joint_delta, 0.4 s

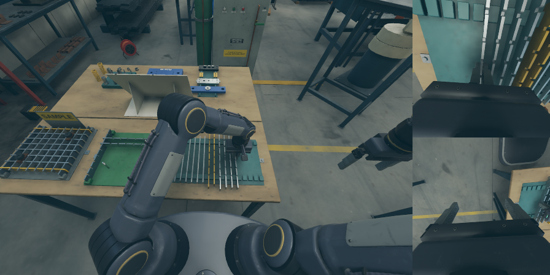R joints 21 -1 -18 98 -17 71 -36, 294 -489 259, 0 0 -100, 0 100 0, 110. L joints -38 68 1 77 -22 50 55, 449 -132 28, 0 0 -100, 0 100 0, 5. Torso joints 522. Base. Camera 46 0 723, 60 2 -80, 3 -100 0

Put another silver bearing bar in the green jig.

R500499500501500500500500 L492429501515518555507495 B500500500
